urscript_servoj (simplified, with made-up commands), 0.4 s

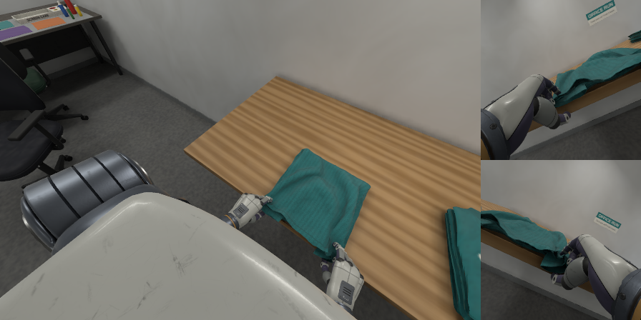R joints 11 51 -88 123 -73 -70 116, 346 -109 0, 64 27 -72, 74 1 67, 25, tips 15 21 124, 15 77 125, 6 44 74, -10 40 66, -21 39 59. L joints -11 49 -62 124 -76 -56 112, 343 124 -1, 63 -25 -73, -76 -1 -65, 22, tips 16 -23 124, 15 -77 125, 6 -43 73, -10 -40 65, -21 -39 58. Torso joints 708. Base. Head 39 54. Camera 107 46 610, 46 37 -81, 63 -78 0
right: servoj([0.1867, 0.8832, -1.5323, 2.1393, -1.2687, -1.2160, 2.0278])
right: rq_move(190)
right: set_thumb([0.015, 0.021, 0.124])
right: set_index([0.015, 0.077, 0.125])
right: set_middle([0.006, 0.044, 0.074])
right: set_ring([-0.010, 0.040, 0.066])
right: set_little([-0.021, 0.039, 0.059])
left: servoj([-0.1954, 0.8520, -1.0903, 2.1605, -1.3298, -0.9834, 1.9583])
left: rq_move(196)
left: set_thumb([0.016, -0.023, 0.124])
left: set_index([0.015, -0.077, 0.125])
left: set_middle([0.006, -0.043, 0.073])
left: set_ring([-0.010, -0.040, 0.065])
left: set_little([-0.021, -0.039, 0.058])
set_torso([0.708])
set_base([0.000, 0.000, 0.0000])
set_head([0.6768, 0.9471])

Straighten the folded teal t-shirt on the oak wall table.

right: servoj([0.1551, 0.8546, -1.5520, 2.0550, -1.4518, -1.2716, 2.1059])
right: rq_move(243)
right: set_thumb([0.016, 0.038, 0.120])
right: set_index([0.017, 0.057, 0.121])
right: set_middle([0.006, 0.043, 0.072])
right: set_ring([-0.010, 0.040, 0.064])
right: set_little([-0.021, 0.039, 0.058])
left: servoj([-0.2153, 0.8246, -1.1180, 2.0689, -1.5671, -1.0367, 2.0975])
left: rq_move(202)
left: set_thumb([0.015, -0.023, 0.124])
left: set_index([0.015, -0.073, 0.125])
left: set_middle([0.006, -0.043, 0.074])
left: set_ring([-0.010, -0.040, 0.066])
left: set_little([-0.021, -0.039, 0.059])
set_base([0.000, 0.000, 0.0001])
